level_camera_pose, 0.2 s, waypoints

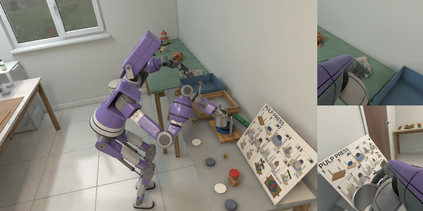R 251 764 1062, 67 71 22, 31 0 -95, 41, tips 15 10 124, 15 86 126, 6 45 63, -10 43 56. L 127 856 1836, 59 77 -24, -38 0 -93, 96, tips 15 12 123, 21 -106 124, 4 -106 125, -13 -107 122. Base. Camera 998, -7 54 84, 99 12 0
R563691516567571522531500405041t500500500i500500500m500500500r500500500 L532714709559577476462500407096t500500500i500500500m500500500r500500500 B500500500

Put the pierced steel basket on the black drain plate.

R562691531566571526537500407026t501522497i502478498
